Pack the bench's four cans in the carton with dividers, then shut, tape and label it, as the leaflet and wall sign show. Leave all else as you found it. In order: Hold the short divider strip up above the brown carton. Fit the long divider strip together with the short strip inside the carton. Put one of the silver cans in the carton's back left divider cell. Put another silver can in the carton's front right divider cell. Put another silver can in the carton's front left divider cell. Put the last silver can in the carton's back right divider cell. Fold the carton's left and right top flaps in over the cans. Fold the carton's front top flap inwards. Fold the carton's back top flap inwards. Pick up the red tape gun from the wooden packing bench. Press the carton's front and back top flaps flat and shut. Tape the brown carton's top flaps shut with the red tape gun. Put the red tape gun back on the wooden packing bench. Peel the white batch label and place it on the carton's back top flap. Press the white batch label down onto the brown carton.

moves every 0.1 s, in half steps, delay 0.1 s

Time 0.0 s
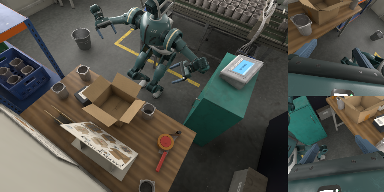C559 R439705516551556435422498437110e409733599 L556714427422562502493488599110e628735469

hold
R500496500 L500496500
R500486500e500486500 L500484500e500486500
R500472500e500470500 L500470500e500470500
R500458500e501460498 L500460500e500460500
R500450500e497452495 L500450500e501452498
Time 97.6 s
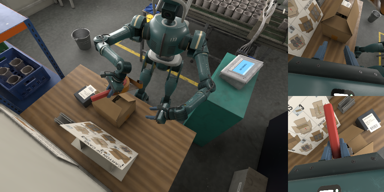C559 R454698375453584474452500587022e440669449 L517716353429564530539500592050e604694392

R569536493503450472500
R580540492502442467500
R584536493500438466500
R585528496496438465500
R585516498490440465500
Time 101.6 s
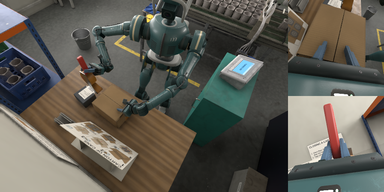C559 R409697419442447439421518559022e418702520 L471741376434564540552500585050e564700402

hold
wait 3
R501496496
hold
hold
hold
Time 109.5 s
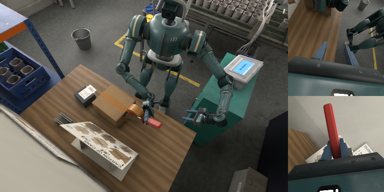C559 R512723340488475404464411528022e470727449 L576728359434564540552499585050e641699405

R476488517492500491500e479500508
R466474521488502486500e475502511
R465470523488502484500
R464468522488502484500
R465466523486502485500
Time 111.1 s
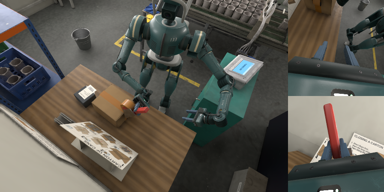C559 R497709351475456414435442549022e461729455 L576728358434564540552499585050e641699405

R515436486494500492500 L452476447494470479500
R491408501494500487500 L443472436491464474500
R464406501497502478500 L440468432490462472500
R444428491502504469500e489476488 L440466431492462472500
R428474475510506461500e495484490 L443468429491462474500
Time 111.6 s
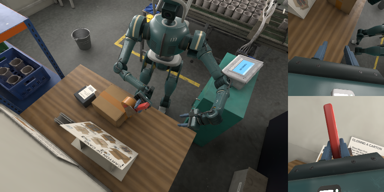C559 R496692349468456416430452552022e464725450 L563721343441579519526496597050e630692398

R417512463517506455500e502492492 L444470432490464474500
R414532460520506452500e504494493 L456476446492470479500
R416534461522508450500 L468480462495478484500
R418536461522508450500 L483490480497488491500
R420536462522506452500
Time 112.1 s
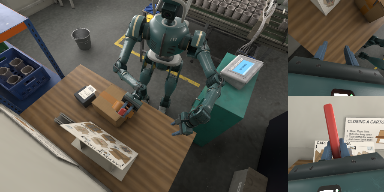C559 R474693339450486415418478552022e464722447 L551714327457590499496499600050e611681391

R431530467520504458500
R447522475515504467500
R473512487508504482500
R492504498
R500498500503500499500
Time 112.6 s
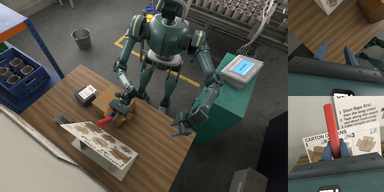C559 R458700331446516417416500555022e465717444 L550714327459591497495500600050e609680391

hold
R502498501
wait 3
R501498503
hold
hold
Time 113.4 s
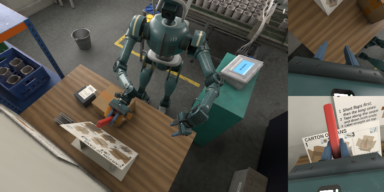C559 R458700331446517417416500555022e465717444 L550714327459591498495500600050e609681391

hold
B501500503
B503499513
B507497526
B511496539
B514496550
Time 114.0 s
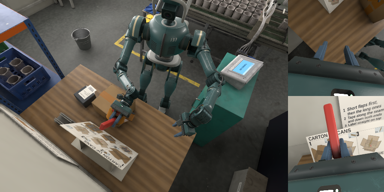C559 R464700327450517415414500551022e466717439 L556714326459591496491500600050e613681392

B516495559
B518495566
B520494571
B520494574
B520494573
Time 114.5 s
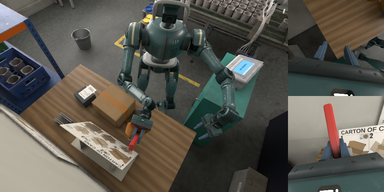C559 R500700304470517406405500530022e477717414 L591714324461591486468500595050e630681402

R501498503 B519495570
B518495565
B516495557
B513496547
B509497535
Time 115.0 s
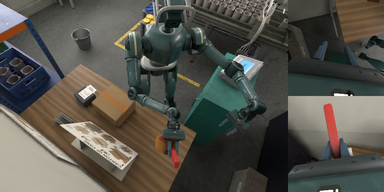C559 R547701288495517402400500505022e496717389 L629714331465591477445500583050e647681417

B506498523
B502499510
hold
hold
R499498502502500501500
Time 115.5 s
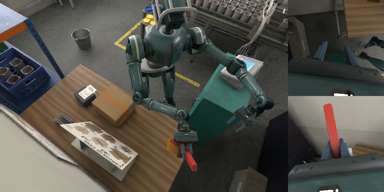C559 R561701287503517401400500497022e502717383 L639714335467591474439500579050e651681422

hold
hold
hold
R485530495514508496500
R470566490528518492500
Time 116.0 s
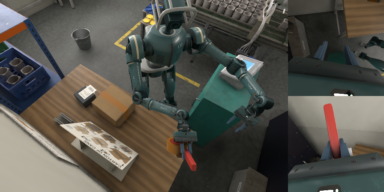C559 R560701287502518402400501498022e502717383 L639714335467591474439500579050e651681422

R460598494537524489500
R454616500545526489500
R454626513550526489500
R458624526550528489500
R464622541552528489500
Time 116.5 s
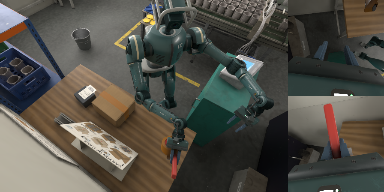C559 R548732287485555418403507523022e506718385 L639714335467591474439500579050e651681422

R470618549551526491500
R475610553546524494500
R484596551540518494500
R492580533525510495500
R498564514511504499500
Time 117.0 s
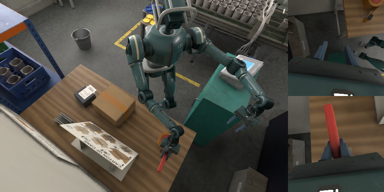C559 R542762299476583451411500545022e511719387 L639714335467591474439500579050e651681422

R499546504
R501528503
R501512503
R500502500501500498538
R500496500
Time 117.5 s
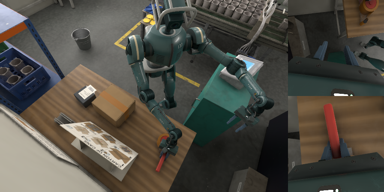C559 R541772300475584452411499546022e513720388 L639714335467591474439500579050e651681422

R499496502
hold
R500500500
hold
hold
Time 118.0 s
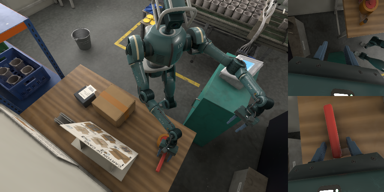C559 R541771300475585453411500546060e513720388 L639714335467591474439500579050e651681422

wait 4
R498500499
hold
hold
hold
R506476514
R514450528
R516430530497498501500
R511418525495498503500
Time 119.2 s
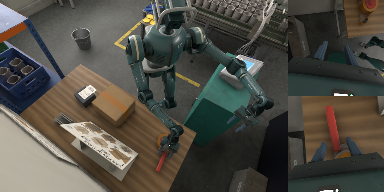C559 R543764304476584452411500545060e511722389 L639714335467591474439500579050e651681422

R500404506486494506500
R488390486478488510500e480496491
R479384472474486510500
R479390468474486510500
R481410473478488510500
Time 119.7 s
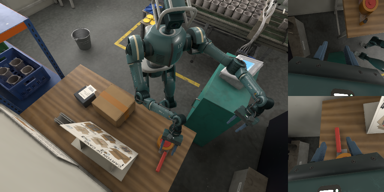C559 R541732301476571433406501535060e504722386 L639714335467591474439500579050e651680422

R488434479483492507500
R495466490
R499490497497498501500
hold
R500502500
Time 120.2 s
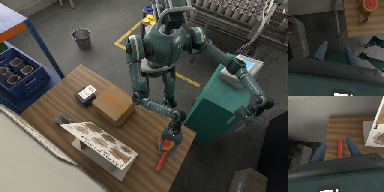C559 R539723298476564427405500531060e502719384 L639714335467591474439500579050e651680422

B500500499
B498499494
B495498485
B492497474
B489495463
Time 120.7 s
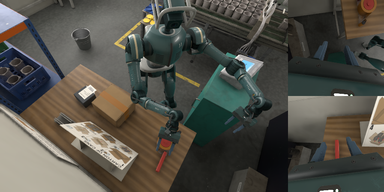C559 R533723300474564428406500534060e500720386 L634714333467591475441500581050e649680420

B486494453
B483493445
B481492438
B479492432
B477492427
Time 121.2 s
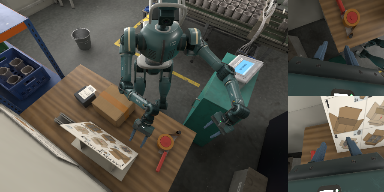C559 R491723313460564435415500552060e478720403 L597714325462591483459500591050e632680408

B476491424
B476491423
B477491423
B477491425
B478491429
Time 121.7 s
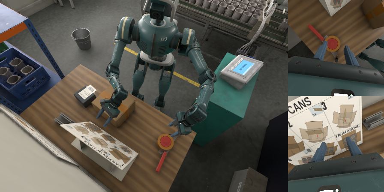C559 R439723346443564449434500575060e452720435 L544714327459591495487500599050e601680397

B479492433
B482493439
B484494447
B487494456
B490495466
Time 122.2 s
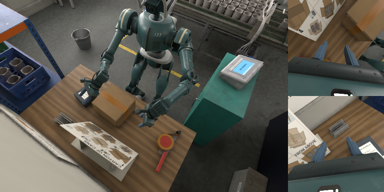C559 R403723385432564465454500589060e437720473 L500714341459591505512500599050e569680394

B493497476
B496499487
hold
hold
hold
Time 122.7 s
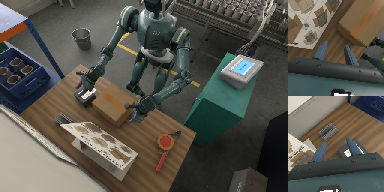C559 R398723393430564468459500591060e436720479 L493714345459591507517500599050e564680395

hold
hold
R515530507482506492466 L530494503500482506500
R529564514460512481500 L563486506500464513500
R543586530441520473500 L585482508499454516500
R549590549429526465500 L589480510500450519500
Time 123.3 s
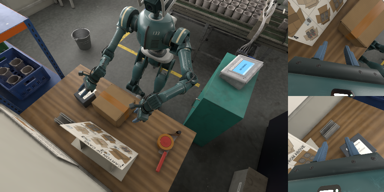C559 R401730395433564462463516592048e438727484 L499712345455589500503501600050e576683394

R548580574423532459500 L580482511500454519500
R544560594421534458500e581594635 L565486508500462515500
R537536606425536459500e592574639 L536492505499480508500
R529516612431534461500e596550634 L512498502501494503500
R520500597445528470500
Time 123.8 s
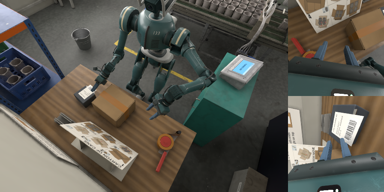C559 R414749416441551438506580560026e456753518 L518708348446582480467501594050e604686402

R512494573462520480500
R507494538480510489500
hold
hold
hold
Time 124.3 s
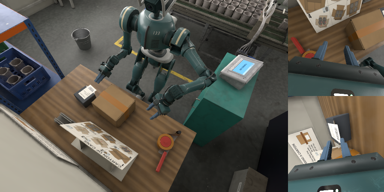C559 R417748432439541432528591530026e469757536 L518708348446582481466500594050e604686402

hold
hold
hold
R501502498
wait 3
R492520493
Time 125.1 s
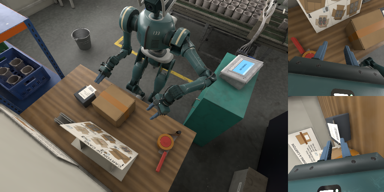C559 R417748432439541432528591530026e469757535 L518708348446582481467500594050e604686402

R484538484
R476534476500498500500
R473520472
R476510471
R477504474
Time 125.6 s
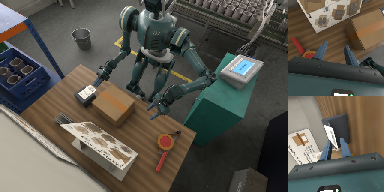C559 R412755427440541431527591531026e466756533 L518708348446582481467500594050e604686402

R486500485
hold
hold
R500500500500500500474
hold
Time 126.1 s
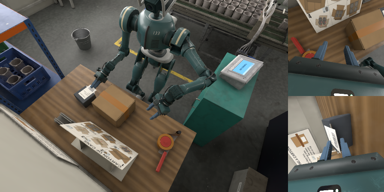C559 R409755423440541431527591531026e464756529 L518708348446582481467500594050e604686402

hold
hold
hold
hold
hold
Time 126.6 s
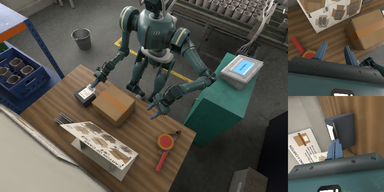C559 R409753423439539431526592529000e464756529 L518708348446582481467500594050e604685402

hold
R508504507
R511488512
R514466515
R508448509
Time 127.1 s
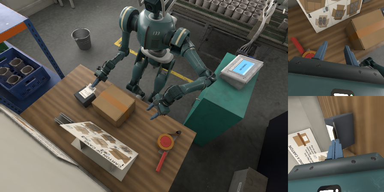C559 R410751425440541431527591530000e464756530 L518708348446582481467500594050e604686402

R503434505
R501422503
R504414501498494499500
R507416498498484499500e463488471
R516438490496468499500e453488496
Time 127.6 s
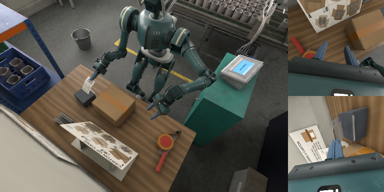C559 R412730426442541429526591531000e458755524 L518708348446582481467500594050e604685402

R527464481494452500500e443486522
R534480479494446500500
R538488481494446500500
R540492481492446499500
R541494484492446498500e442472532
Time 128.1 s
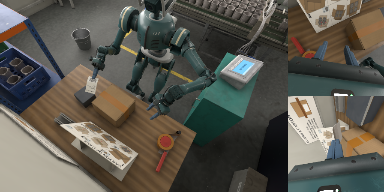C559 R420722421480537409511593535000e443750528 L518708348446582481467500594050e604686402

R540494486494446498500e445468520
R540494486494444500500e446466510
R540496487494444498500e454468500
R537496489494446498500e463474484
R539494489492446498500
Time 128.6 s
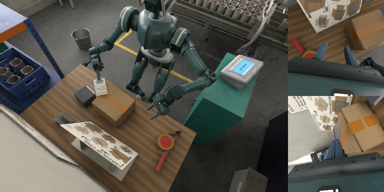C559 R431720418528532409494595532000e429742532 L518708348446582481467500594050e604685402

R541494490492446498500
R544494489494446500500
R550496487494446500500
R561502473494454498500
R571510462496464499500
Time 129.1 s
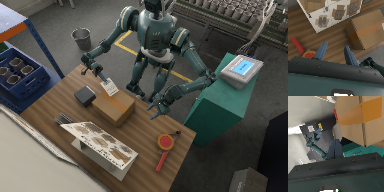C559 R443719414569526432482596519000e424737519 L518708348446582481467500594050e604686402

R565514460497478501500
R549514465
R527510481
R508504494
R500500500
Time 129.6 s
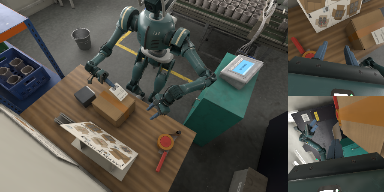C559 R456722406577526442479597515000e429736506 L518708348446582481467500594050e604686402

hold
hold
hold
hold
R497500501
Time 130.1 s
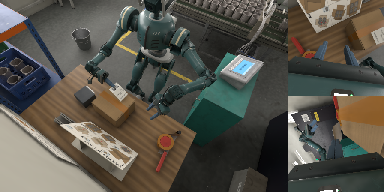C559 R456722406577526442479597515000e429736506 L518708348446582481467500594050e604686402

hold
hold
hold
R505514497
R509530497
R509536497501498503500
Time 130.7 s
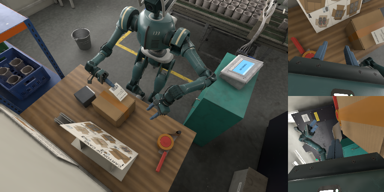C559 R456723406577526442479597515000e429737506 L518708348446582481467500594050e604686402

R505536497503498503500
R499538502504500506500
R494538506506500508514
R492528506506500506500
R494518504504500506500
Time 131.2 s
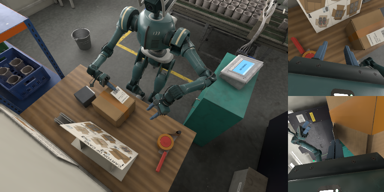C559 R457734406576531443475595518005e431738508 L518708348446582481467500594050e604686402

R497508503
R497502503
R487500508
R476500515
R472500521
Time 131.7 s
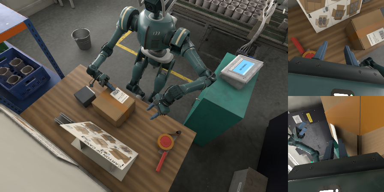C559 R455736407576534444473594520014e430738509 L518708348446582481467500594050e604686402

R475500519
R486500510
hold
hold
R500500500
hold
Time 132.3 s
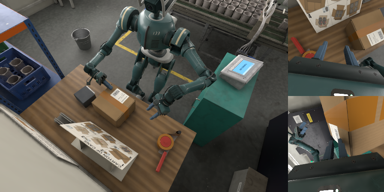C559 R450736411576534444473594520014e428738512 L518708348446582481467500594050e604686402

R511498493503500503500
R530494478509500511500
R548490463513500519500
R556490457516500522500
R561492454516500522500
